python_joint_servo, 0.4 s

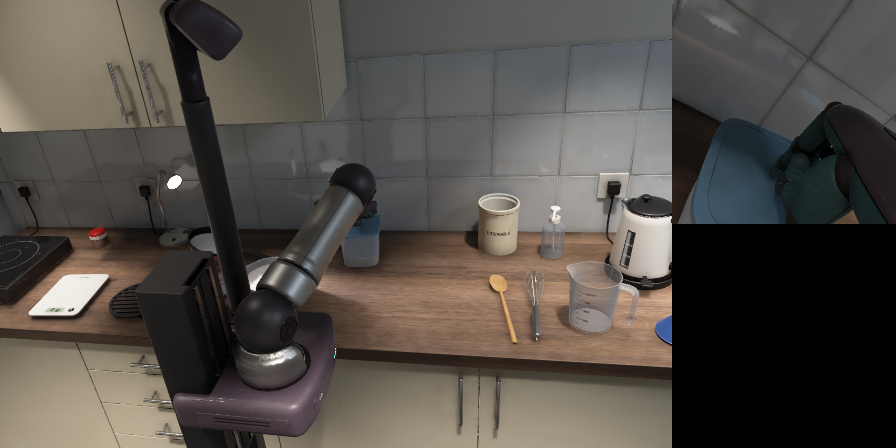R joints -68 69 33 65 49 -13 -72, 86 763 133, -6 36 -93, 9 93 35, 0, tips 21 44 80, 18 47 124, 6 44 75, -10 40 67, -22 39 60. Torso joints 845. Camera 422 -774 989, -23 85 -48, 97 20 -10
arm.servo_j([-1.193, 1.196, 0.579, 1.142, 0.854, -0.223, -1.262])
arm.gripper.move(0.000)
arm.move_thumb(0.021, 0.044, 0.080)
arm.move_index(0.018, 0.047, 0.124)
arm.move_middle(0.006, 0.044, 0.075)
arm.move_ring(-0.010, 0.040, 0.067)
arm.move_little(-0.022, 0.039, 0.060)
torso.move(0.845)

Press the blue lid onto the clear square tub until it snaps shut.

arm.servo_j([-1.425, 0.911, 0.119, 1.246, 1.270, 0.009, -1.284])
arm.move_thumb(0.022, 0.044, 0.081)
